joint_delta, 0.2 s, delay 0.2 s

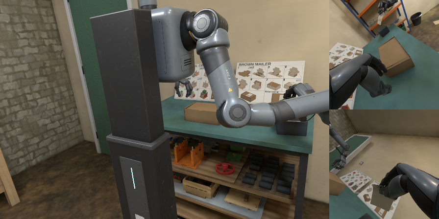R joints -17 15 52 95 122 -91 -83, 369 -445 192, 69 56 -46, 36 29 89, 0, tips 17 40 123, 24 53 125, 6 54 125, -13 51 121. L joints 45 62 -59 102 98 -52 -48, 534 150 134, 0 0 -100, -11 99 0, 36, tips 17 -20 123, 26 -73 125, 6 -73 125, -15 -74 121. Torso joints 760. Base. Camera -665 -506 482, 79 53 -30, 53 -84 -10

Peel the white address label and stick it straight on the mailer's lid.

R372464311667544725451500t501506498i499496498m500498499r500500500 L500500500500499501500499t500500501i500500500r500500500 B500500500
